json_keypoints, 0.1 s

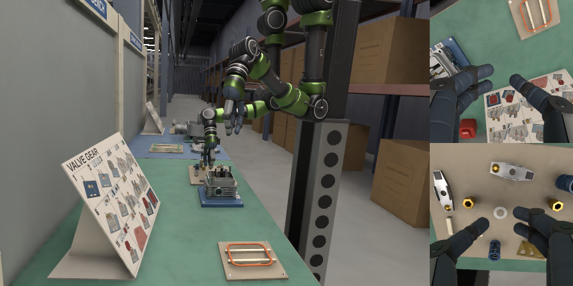R 351 -148 64, 0 -1 -100, 17 -98 1, 30, tips 0 -24 146, 12 23 147, -12 23 146. L 359 380 321, 0 0 -100, 50 87 0, 20, tips 0 19 145, 12 -18 146, -12 -18 147. Base. Camera 517 1180 437, -14 -97 -19, -99 13 6
{"right": {"points": [350.3, -146.8, 183.9, 346.4, -122.9, 63.7, 355.1, -172.2, 64.0], "thumb": [0.0, -24.3, 145.6], "index": [11.5, 22.9, 146.8], "middle": [-11.5, 22.9, 146.5]}, "left": {"points": [358.5, 380.0, 440.6, 368.7, 397.8, 320.7, 348.6, 363.1, 320.5], "thumb": [0.0, 19.1, 145.4], "index": [11.5, -17.9, 146.3], "middle": [-11.5, -18.2, 146.7]}, "base": [0.0, 0.0, 0.000]}

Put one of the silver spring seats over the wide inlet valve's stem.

{"right": {"points": [348.6, -146.6, 156.9, 344.5, -121.4, 37.0, 353.5, -170.4, 36.8], "thumb": [0.0, -24.4, 145.9], "index": [11.5, 22.8, 147.0], "middle": [-11.5, 22.8, 147.1]}, "left": {"points": [358.4, 380.1, 440.6, 368.6, 397.7, 320.6, 348.7, 363.2, 320.5], "thumb": [0.0, 18.8, 145.6], "index": [11.5, -17.5, 146.4], "middle": [-11.5, -18.1, 146.7]}, "base": [0.1, 0.0, 0.000]}
